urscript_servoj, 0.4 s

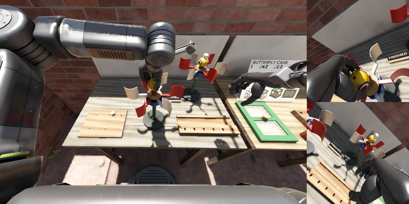R joints 106 91 -81 132 86 -78 34, 343 -337 321, -1 0 -100, 99 16 -1, 46, tips 15 16 124, 20 77 125, 4 77 125, -13 78 122, -28 80 109. L joints 112 14 -94 107 77 -96 110, 426 -7 319, -1 -4 -100, -94 -33 3, 49, tips 15 -16 124, 21 -80 126, 4 -80 125, -12 -74 122, -27 -77 109. Torso joints 380. Base. Head 0 50. Camera 69 -3 617, 64 0 -77, 0 -100 0
servoj([1.8444, 1.5849, -1.4139, 2.3086, 1.5038, -1.3554, 0.5943]) # right
rq_move(134) # right
set_thumb([0.015, 0.016, 0.124]) # right
set_index([0.020, 0.077, 0.125]) # right
set_middle([0.004, 0.077, 0.125]) # right
set_ring([-0.013, 0.078, 0.122]) # right
set_little([-0.028, 0.080, 0.109]) # right
servoj([1.9598, 0.2508, -1.6353, 1.8590, 1.3475, -1.6834, 1.9161]) # left
rq_move(125) # left
set_thumb([0.015, -0.016, 0.124]) # left
set_index([0.021, -0.080, 0.126]) # left
set_middle([0.004, -0.080, 0.125]) # left
set_ring([-0.012, -0.074, 0.122]) # left
set_little([-0.027, -0.077, 0.109]) # left
set_torso([0.380])
set_base([0.000, 0.000, 0.0000])
set_head([0.0003, 0.8706])

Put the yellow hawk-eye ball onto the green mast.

servoj([1.8446, 1.5843, -1.4137, 2.3089, 1.5037, -1.3559, 0.5952]) # right
set_ring([-0.012, 0.077, 0.122]) # right
set_little([-0.029, 0.079, 0.109]) # right
servoj([1.9254, 0.2517, -1.6602, 1.8805, 1.3097, -1.6674, 1.9446]) # left
rq_move(164) # left
set_thumb([0.015, -0.031, 0.122]) # left
set_index([0.021, -0.070, 0.125]) # left
set_middle([0.004, -0.074, 0.124]) # left
set_ring([-0.012, -0.075, 0.122]) # left
